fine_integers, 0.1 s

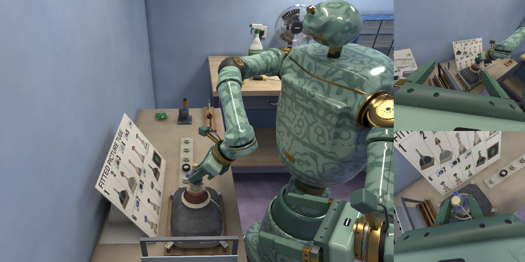R 552 35 1020, 45 -43 -78, -69 -72 0, 38. L 533 393 1210, 49 -81 -31, -87 -50 -7, 110. Base. Camera 798 645 1620, -32 -77 -56, -92 38 -1
55244,3525,102043,25521,-10304,8910,3754,53282,39337,120987,18546,-11442,14127,11000,0,0,0

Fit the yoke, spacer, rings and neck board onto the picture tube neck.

55224,3452,101899,25518,-10299,8900,5178,53299,39318,120992,18549,-11446,14124,11000,2,-4,-5
